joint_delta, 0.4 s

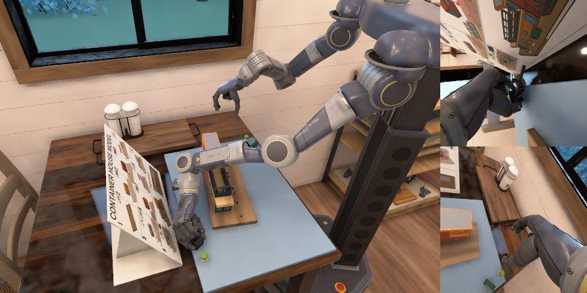R joints 25 44 -68 106 7 -108 66, 485 -113 213, -2 -3 -100, 93 -37 0, 68, tips 15 5 125, 24 88 126, 6 88 125, -10 40 66, -21 39 60. L joints 6 52 -43 17 -18 -90 62, 529 380 32, -59 41 -69, -54 -84 -4, 17, tips 15 -24 124, 15 -70 125, 6 -43 74, -10 -40 66, -21 -39 59. Torso joints 637. Base. Camera 413 890 787, 8 -79 -61, -99 -10 1

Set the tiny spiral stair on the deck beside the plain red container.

R500500500500500500500499t500500500i500500500m500500500r500500500l500500500 L500500500500500500500483t501486497i502515497m501500494r500500495l501500496 B500500500
